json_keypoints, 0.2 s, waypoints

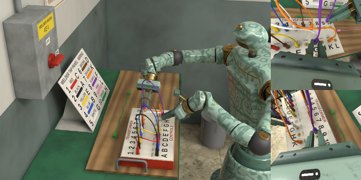R 665 6 123, 33 64 -69, 90 -44 2, 14. L 594 125 124, 60 -50 -63, -63 -78 1, 14. Base. Camera 999 1415 993, -18 -86 -48, -98 19 1
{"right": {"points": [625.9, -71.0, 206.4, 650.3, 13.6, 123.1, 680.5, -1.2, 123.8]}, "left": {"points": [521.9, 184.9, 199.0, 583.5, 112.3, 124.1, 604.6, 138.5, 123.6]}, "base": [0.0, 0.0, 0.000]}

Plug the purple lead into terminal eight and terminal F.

{"right": {"points": [631.8, -53.4, 199.9, 663.0, 28.2, 117.1, 680.9, 19.4, 117.6]}, "left": {"points": [540.3, 198.7, 191.9, 607.0, 132.1, 117.0, 619.5, 147.8, 116.8]}, "base": [-0.1, 0.2, 0.000]}
